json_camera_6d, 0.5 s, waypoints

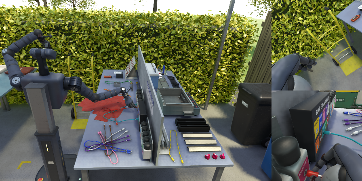R -10 174 1893, 58 71 40, 6 45 -89, 0, tips 15 37 124, 16 58 125, 6 45 63, -10 43 55, -22 42 50. L -896 -400 1808, -4 89 45, 5 45 -89, 96, tips 15 12 123, 21 -106 124, 4 -106 125, -13 -107 122, -28 -104 102. Base. Camera 1081, 4 -89 -45
{"right": {"position": [-0.010, 0.174, 1.893], "rotation": [0.812, -0.540, -0.223, 0.058, 0.454, -0.889], "gripper": 0.000, "thumb": [0.015, 0.037, 0.124], "index": [0.016, 0.058, 0.125], "middle": [0.006, 0.045, 0.063], "ring": [-0.010, 0.043, 0.055], "little": [-0.022, 0.042, 0.050]}, "left": {"position": [-0.896, -0.400, 1.808], "rotation": [0.998, 0.009, 0.066, 0.054, 0.451, -0.891], "gripper": 0.096, "thumb": [0.015, 0.012, 0.123], "index": [0.021, -0.106, 0.124], "middle": [0.004, -0.106, 0.125], "ring": [-0.013, -0.107, 0.122], "little": [-0.028, -0.104, 0.102]}, "base": [0.000, 0.000, 0.000]}

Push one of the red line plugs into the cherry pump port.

{"right": {"position": [-0.016, 0.178, 1.897], "rotation": [0.811, -0.524, -0.258, 0.009, 0.452, -0.892], "gripper": 0.004, "thumb": [0.015, 0.034, 0.124], "index": [0.016, 0.061, 0.125], "middle": [0.006, 0.045, 0.063], "ring": [-0.011, 0.044, 0.055], "little": [-0.022, 0.042, 0.050]}, "left": {"position": [-0.895, -0.400, 1.808], "rotation": [0.998, 0.010, 0.066, 0.054, 0.451, -0.891], "gripper": 0.096, "thumb": [0.015, 0.012, 0.123], "index": [0.021, -0.106, 0.124], "middle": [0.004, -0.106, 0.125], "ring": [-0.013, -0.107, 0.122], "little": [-0.028, -0.104, 0.102]}, "base": [0.000, 0.000, 0.000]}
